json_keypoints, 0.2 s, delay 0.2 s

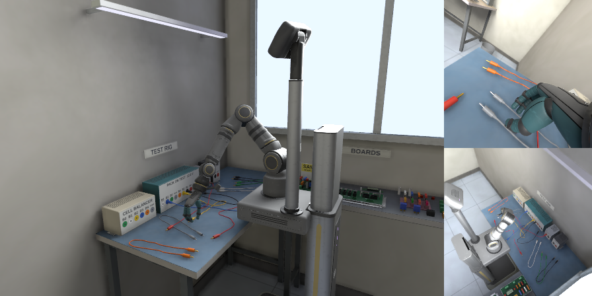R 318 303 64, -11 1 -99, 32 95 -3, 20, tips 13 23 104, 18 55 106, 3 56 105. Base. Camera -375 1207 625, 50 -83 -22, -86 -51 -2
{"arm": {"points": [330.7, 302.5, 182.9, 311.6, 284.4, 64.2, 324.6, 322.3, 63.1], "thumb": [12.7, 22.9, 104.4], "index": [18.1, 55.4, 105.8], "middle": [3.5, 55.7, 105.1]}, "base": [0.0, 0.0, 0.000]}

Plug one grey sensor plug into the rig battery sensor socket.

{"arm": {"points": [322.9, 304.0, 170.8, 303.7, 286.0, 52.0, 316.7, 324.1, 50.9], "thumb": [12.5, 22.3, 104.4], "middle": [3.4, 56.3, 105.6]}, "base": [-0.2, 0.0, 0.000]}
